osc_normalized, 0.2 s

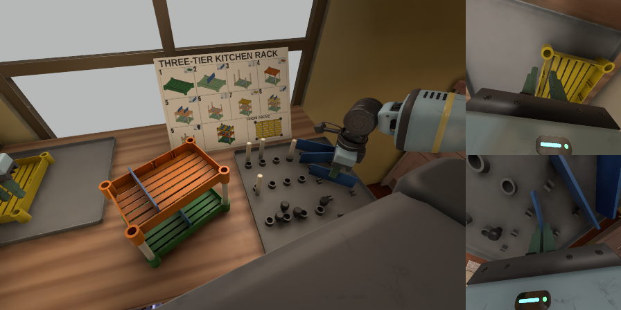R 362 -485 42, 1 0 -100, 65 -76 0, 2. L 630 362 76, 1 0 -100, 15 99 0, 24. Base. Camera 107 -33 545, 64 -29 -71, -41 -91 0

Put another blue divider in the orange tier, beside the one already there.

[0.003, 0.005, 0.118, 0.000, 0.000, 0.000, 0.99, 0.000, 0.000, 0.000, 0.000, 0.000, 0.000, 0.56, 0.000, 0.000, 0.000]
